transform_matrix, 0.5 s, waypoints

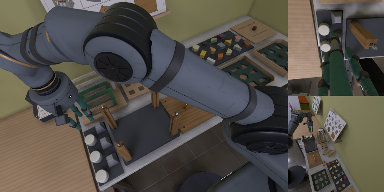R 524 396 189, -1 -2 -100, 66 -75 1, 42. Base. Camera 192 273 670, 53 -19 -82, -46 -89 -9
matrix: 0.751 0.661 -0.009 0.524 0.660 -0.751 -0.015 0.396 -0.017 0.006 -1.000 0.189; gripper: 0.042
base: 0.000 0.000 0.000

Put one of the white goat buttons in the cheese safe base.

matrix: 0.642 0.767 -0.003 0.517 0.767 -0.642 -0.006 0.429 -0.006 0.002 -1.000 0.082
